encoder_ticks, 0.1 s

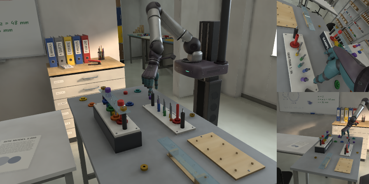R joints 26 47 62 114 92 -23 -129, 488 229 144, -1 0 -100, 75 67 -1, 68, tips 15 -9 124, 15 104 124, 6 43 74, -10 40 66, -21 39 59. Torso joints 753. Base. Camera 1013 1205 532, -39 -86 -34, -91 42 -4
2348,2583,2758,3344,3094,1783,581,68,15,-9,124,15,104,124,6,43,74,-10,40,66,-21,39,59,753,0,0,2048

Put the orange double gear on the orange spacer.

2401,2588,2728,3335,3080,1804,601,48,15,6,121,15,91,124,6,43,74,-10,40,66,-21,39,59,753,0,0,2048
